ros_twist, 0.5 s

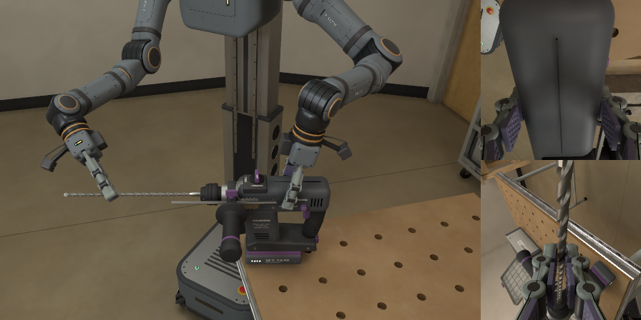R 654 70 192, 29 80 -52, -53 -32 -79, 7. L 457 408 196, 10 -18 -98, 86 51 0, 64. Camera 1157 708 802, -71 -42 -57, -51 86 0

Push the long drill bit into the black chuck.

right_twist: {linear: {x: 0.004, y: -0.007, z: 0.000}, angular: {x: 0.00, y: 0.00, z: 0.00}}
right_gripper: {position: 0.000}
left_twist: {linear: {x: 0.000, y: 0.000, z: 0.000}, angular: {x: 0.00, y: 0.00, z: 0.00}}
left_gripper: {position: 0.054}
